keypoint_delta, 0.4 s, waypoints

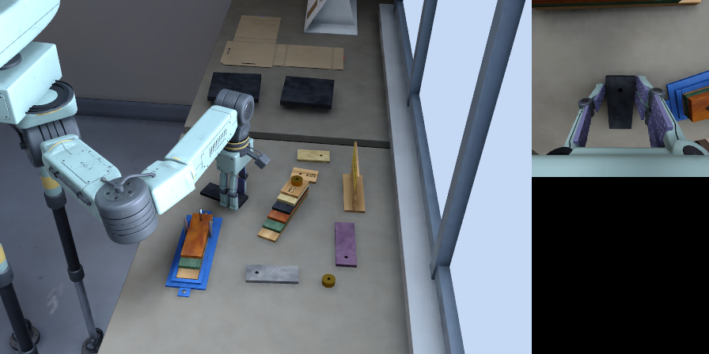R -57 951 1145, 0 100 0, -47 0 -88, 49. Base. Camera 971, 1 62 79, 100 -2 0

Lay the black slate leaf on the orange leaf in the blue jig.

R500500500493499487507499513
